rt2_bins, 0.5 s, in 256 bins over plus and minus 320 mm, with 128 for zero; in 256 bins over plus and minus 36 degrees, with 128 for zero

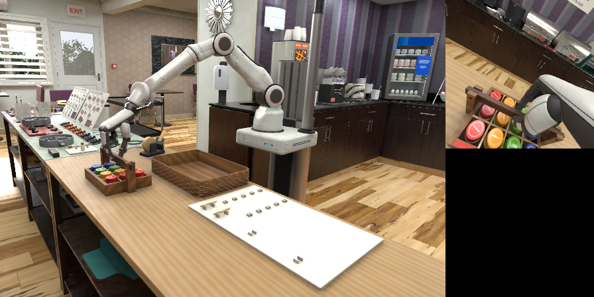R 791 -204 894, 6 12 -99, 99 -13 5, 1, tips 21 50 176, 23 81 178, 9 65 89, -14 61 79, -31 60 72. Base. Camera 1314 938 1248, -68 -69 -25, -72 70 3

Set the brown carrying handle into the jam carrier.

0 128 128 128 128 128 128 243 128 126 128 128 130 128 128 127 130 128 127 129 128 127 129 128 128 128
